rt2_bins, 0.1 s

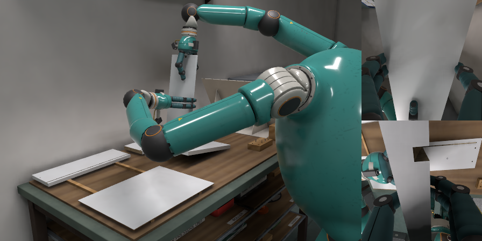R 519 113 347, -2 18 -98, 10 -98 -18, 5, tips 0 -11 144, 12 12 146, -12 12 146. L 530 137 253, 12 -98 -17, 99 12 1, 110, tips 0 64 146, 12 -63 147, -12 -63 147. Base. Camera -387 979 480, 71 -66 -24, -68 -73 -3

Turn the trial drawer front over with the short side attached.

0 128 128 128 128 128 128 255 128 120 132 128 136 131 128 135 131 128 128 128 128 128 128 62 128 128 128 128 128 128 128 128 128 128 128 128
